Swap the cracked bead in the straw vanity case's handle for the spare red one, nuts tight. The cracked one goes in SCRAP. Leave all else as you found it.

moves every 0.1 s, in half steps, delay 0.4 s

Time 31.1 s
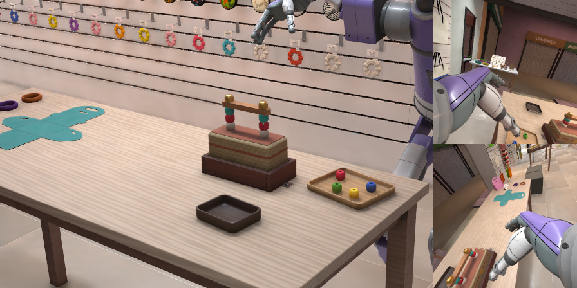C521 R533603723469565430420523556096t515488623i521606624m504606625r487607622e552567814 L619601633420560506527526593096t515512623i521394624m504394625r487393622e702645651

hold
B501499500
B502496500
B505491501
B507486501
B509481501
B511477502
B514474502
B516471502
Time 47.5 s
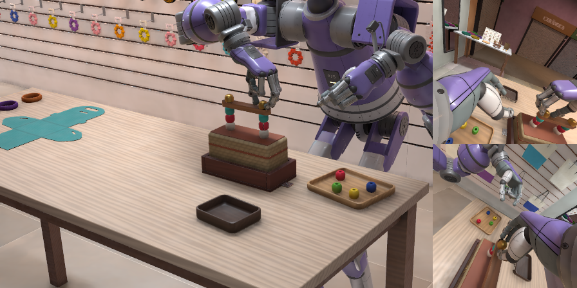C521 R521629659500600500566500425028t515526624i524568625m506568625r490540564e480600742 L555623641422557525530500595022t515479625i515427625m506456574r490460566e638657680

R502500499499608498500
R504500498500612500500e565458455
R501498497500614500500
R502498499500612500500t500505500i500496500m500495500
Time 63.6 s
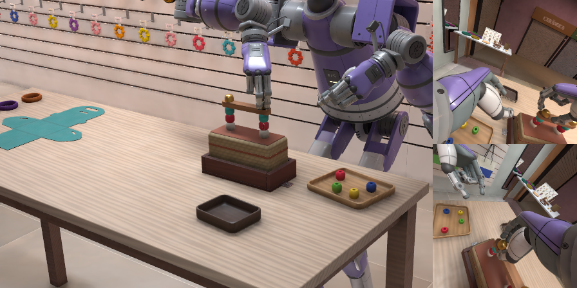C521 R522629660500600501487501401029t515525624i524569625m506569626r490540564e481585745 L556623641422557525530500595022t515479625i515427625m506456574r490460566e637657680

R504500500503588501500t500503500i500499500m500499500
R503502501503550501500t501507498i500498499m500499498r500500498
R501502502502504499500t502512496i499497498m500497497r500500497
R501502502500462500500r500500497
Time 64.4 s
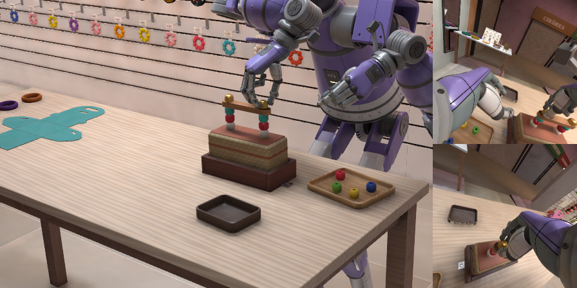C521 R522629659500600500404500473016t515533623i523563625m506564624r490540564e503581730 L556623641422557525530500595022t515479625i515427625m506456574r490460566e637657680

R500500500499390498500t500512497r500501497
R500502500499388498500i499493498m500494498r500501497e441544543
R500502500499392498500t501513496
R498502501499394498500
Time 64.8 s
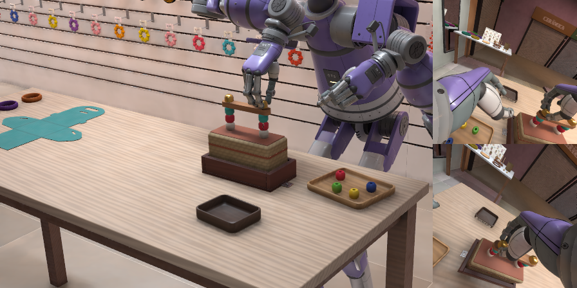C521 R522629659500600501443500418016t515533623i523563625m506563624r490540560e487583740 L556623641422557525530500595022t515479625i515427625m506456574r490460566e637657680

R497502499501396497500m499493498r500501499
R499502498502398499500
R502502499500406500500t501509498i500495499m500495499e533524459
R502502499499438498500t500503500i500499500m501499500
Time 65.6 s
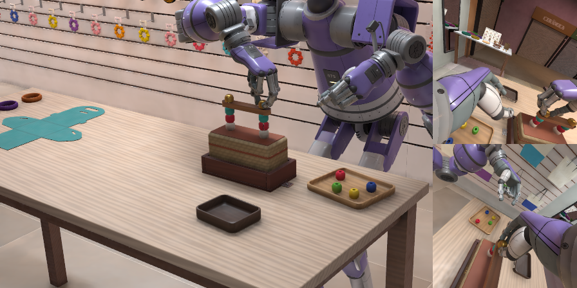C521 R522629659500600500578500438016t515532624i524563625m506562625r490542556e482599740 L555623641422557525530500595022t515479625i515427625m506456574r490460566e637657680

Rt500497500m500504500
Rm500502500
R500500500500510500500t500497500i500501500m500501500r500499503
R500500500501534502500t500497500i500501500r500499506e483482520
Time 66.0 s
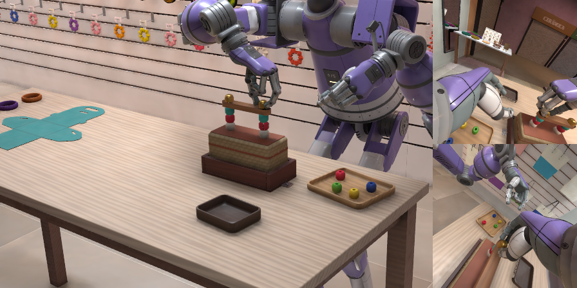C521 R521629659500600500582500442020t515530624i523565625m506565625r490541557e483600739 L556623641422557525530500595022t515479625i515427625m506456574r490460566e637657680

R500498500501562502500i500501500m500501500
R501498502500584500500r500500505
R501500502500596500500i500501500
R503500501500602500500t501499500r500500503e506440513
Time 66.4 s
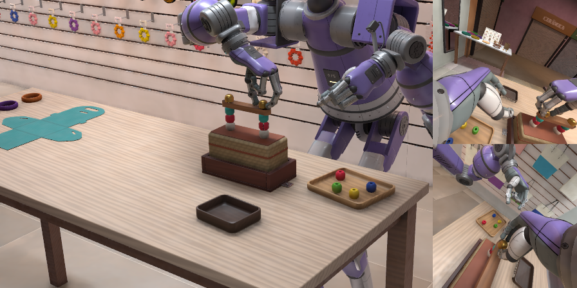C521 R522629659500600500578500438026t515527624i523567625m507568625r490540559e481598741 L556623641422557525530500595022t515479625i515427625m506456574r490460566e637656680

R504500498499604498500
R502500499499606498500
R502496499500612500500e560448464
R502500499500614500500
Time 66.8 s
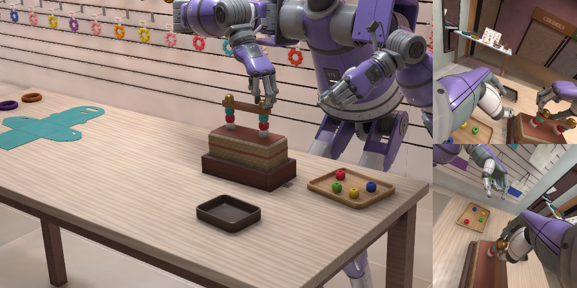C521 R522629660499600501527501404029t514526624i524569625m507569625r490540565e478588747 L555623641422557525530500595022t515479625i515427625m506456574r490460566e637657680

R504500498500614500500t500501500i500499500m500498500
R502500499500612500500t500507500i500493500m500493500e585506438
R502500499501606502500t500506500i500494500m500495500
R503502501503572501500t500505499i500499499m500498499r500500499
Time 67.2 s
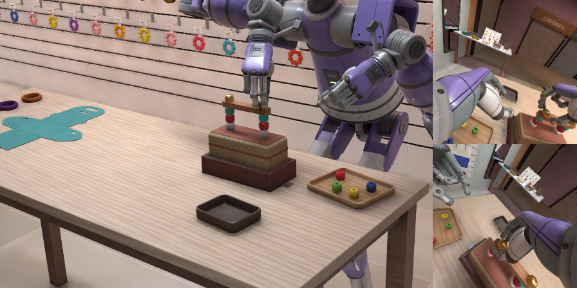C521 R522629660501600501460501408029t515525624i524569625m507569625r490540566e486580743 L555623641422557525530500595022t515479625i515427625m506456574r490460566e637657680

R503502501502528499500t501509498i499497499m500496499r500500497
R501502502502486499500t501514496i499494499m499494498
R501502502500450500500t501511497i499495499r500500497
R500502500500420500500t501511497i500494499r500500497e433494540
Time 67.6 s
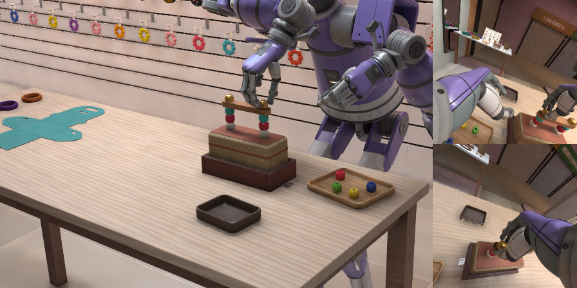C521 R522629659500600499406500467020t515529624i524564625m507564625r490540566e503580731 L555623641422557525530500595022t515479625i515427625m506456574r490460566e637657680

R498502501502400499500t500512497i499493498m500494498r500500497
R499500503502392499500t500513496r500500497
R498502501499388498500i499493498m500493498r500500497e420526555
R498502501499390498500
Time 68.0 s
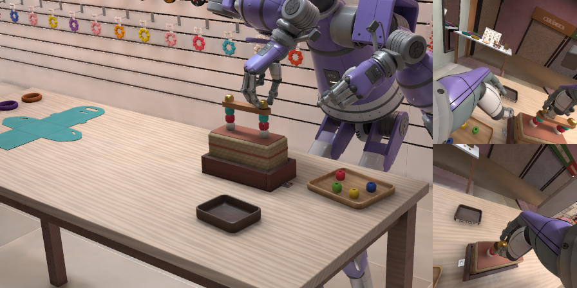C521 R522629659500600500411500455016t516533623i523563625m506563625r490540563e498580733 L556623641422557525530500595022t515479625i515427625m506456574r490460566e637657680

R498502501501390497500r500501498
R498502501501394497500
R497502499499396498500
R499502498499398498500m500493497r500501499
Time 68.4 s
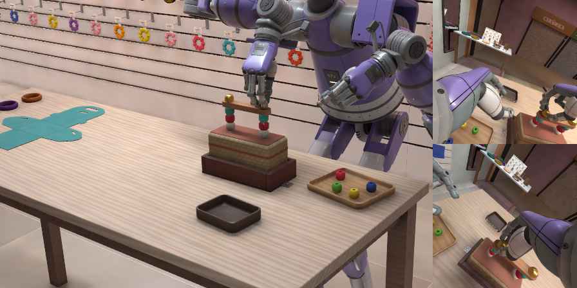C521 R522629659500600500470500405015t515533624i523563625m506562625r490540559e482585744 L556623641422557525530500595022t515479625i515427625m506456574r490460566e637657680

R499502498502398499500e528536462
R499502498501416497500t500506498i499496499m500497499
R500502500499456498500t499500500i500499500m500500501r500499501e519506480
R500502500500498500500t500499500i500501500m500501500
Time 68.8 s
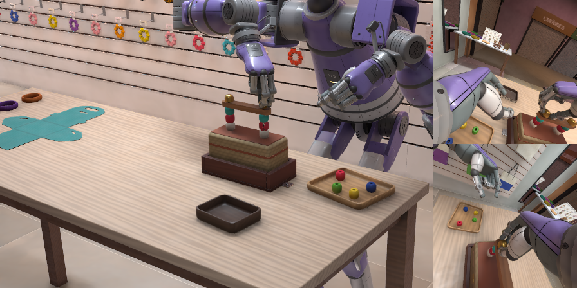C521 R522629660499600500537501407015t515533624i524563625m506562625r490541557e478594746 L556623641422557525530500595022t515479625i515427625m506456574r490460566e637657680

R500502500501538502500t500499500i500502500m500502500
R500500500501568502500t500499500i500503500m500502500
R501500502500586500500t500498500i500503500m500503500e475454539
R503498501500596500500t500497500i500503500m500504500
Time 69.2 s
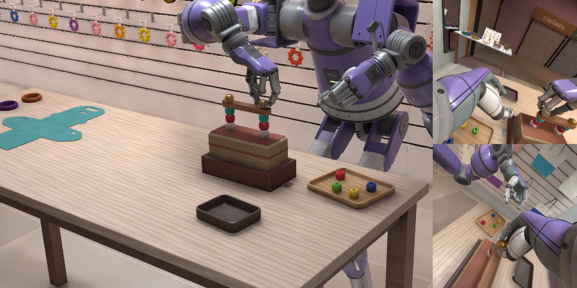C521 R522629659500600500581500442017t515531624i524563625m506563626r490541557e482599740 L555624641422557525530500595022t515479625i515427625m506456574r490460566e637657680

R503498501500600500500t500496500r500500502
R502500499499602498500m500502500r500499505
R502500499497608499500t500498500i500501500r500499506
R502500499500612500500t500498500r500500505e564450462
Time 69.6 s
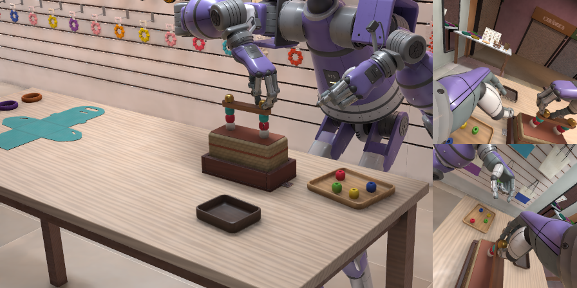C521 R522629660499600501542501409022t515529624i524567625m506566625r490541557e478590747 L555623641422557525530500595022t515479625i515427625m506456574r490460566e637657680

R504500498500612500500r500500503
R503498496500614500500t500502500i500498500m500497500r500500502
R501498497501614502500t500508500i500492500m500495500e585518433
R503500501501604502500t500510500i500490500m500495500r500500501e578538437
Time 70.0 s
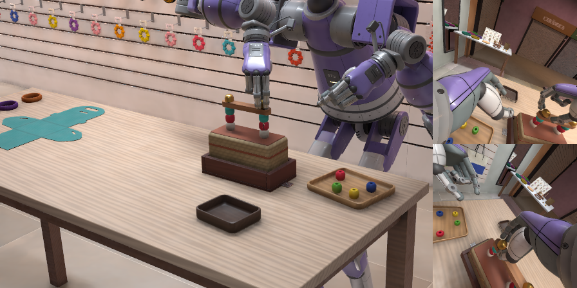C521 R522629660500600500468500405028t515526624i524568625m506568625r490540563e486579743 L555623641422557525530500595022t515479625i515427625m506456574r490460566e637657680

R504504503502568499500t500503501i500495500m500495500
Rt501497500i500499500m500495500
R501504502502482499500t502503499i499497499m500498499
R501502502502446499500t501511497i499494498m500497498r500501498
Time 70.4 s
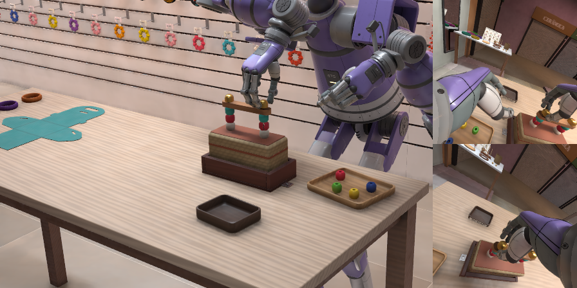C521 R522628659500600499409500459020t515529624i524564625m506565625r490540565e503581730 L556623641422557525530500595022t515479625i515427625m506456574r490460566e637657680

R501502502500416500500t501516495i499492497m500494496r500500497
R500500500500396500500t501513496m500494497r500500497e416502555
R498500501500388500500t501514496i498492498r500500497
R498500501499390498500i498492498m500494498r500500497
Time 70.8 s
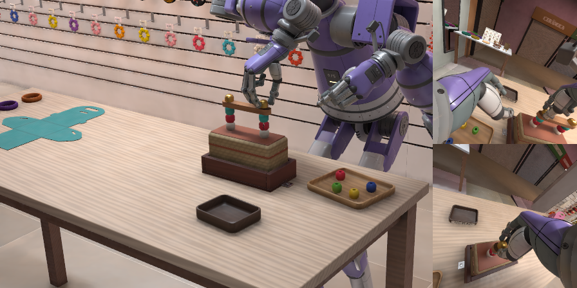C521 R522629659500600500405500468017t515530624i524562626m506562625r490540566e501582731 L556623641422557525530500595022t515479625i515427625m506456574r490460566e637657680

R498500501501388497500r500500497
R498500501502388499500r500500497e452544535
R497500499499390498500
R497500499499396498500t501513496r500501498
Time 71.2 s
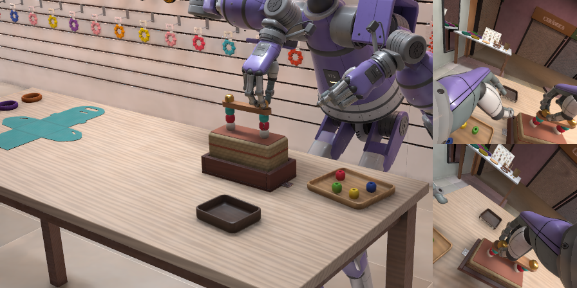C521 R522629659499600500453500412014t515532624i524561625m506561624r490540562e484585742 L556623641422557525530500595022t515479625i515427625m506456574r490460566e637657680

R497500499501398497500
R497500499502398499500e531532460
R500498500499426498500r500501499
R500496500497468499500e514496484
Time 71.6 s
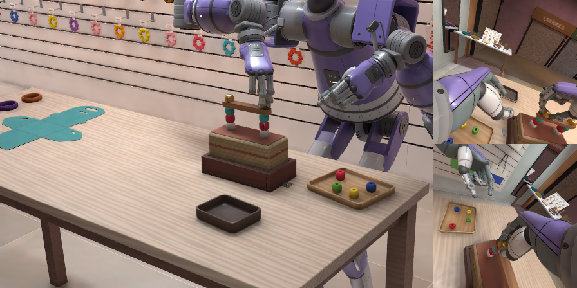C521 R522629660499600500531500405014t515532624i524561626m506562625r490541558e478595745 L556623641422557525530500595022t515479625i515427625m506456574r490460566e637657680

R500494500
Ri499491497r499501499
hold
hold
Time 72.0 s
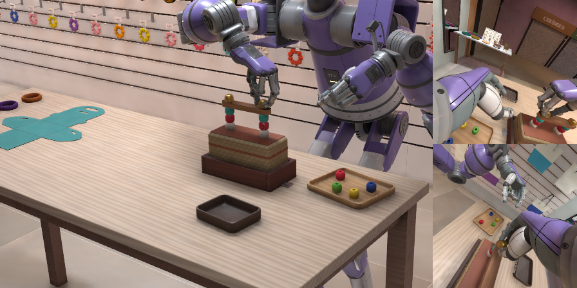C521 R522629659501600500580500440014t515532624i524561626m506561625r490542557e482600740 L556624641422557525530500595022t515479625i515427625m506456574r490460566e637657680

R500498500t501509497i499494498m500496498
R500500500t500502500i499499500m500499500
R500502500t500499500i500501500m500501500
R500502500500504500500t500499500i500502500m500502500
